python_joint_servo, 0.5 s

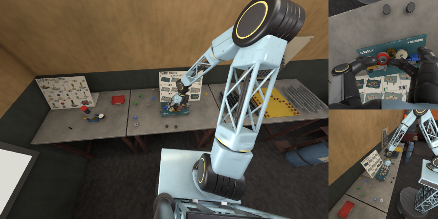R joints 10 37 27 123 -36 28 -39, 578 116 980, -1 0 -100, 11 99 0, 28, tips 0 -28 158, 30 98 175, 0 23 161, -30 96 176. Torso joints 631. Base. Camera 11 209 1771, 56 4 -83, 7 -100 0
arm.servo_j([0.178, 0.642, 0.475, 2.151, -0.622, 0.492, -0.678])
arm.gripper.move(0.028)
arm.move_thumb(0.000, -0.028, 0.158)
arm.move_index(0.030, 0.098, 0.175)
arm.move_middle(0.000, 0.023, 0.161)
arm.move_ring(-0.030, 0.096, 0.176)
torso.move(0.631)
base.move(0.000, 0.000, 0.000)

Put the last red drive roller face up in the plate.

arm.servo_j([0.109, 0.728, 0.538, 2.055, -0.702, 0.549, -0.805])
arm.gripper.move(0.013)
arm.move_thumb(0.000, -0.021, 0.155)
arm.move_index(0.030, 0.095, 0.177)
arm.move_middle(0.000, 0.011, 0.154)
arm.move_ring(-0.030, 0.094, 0.176)
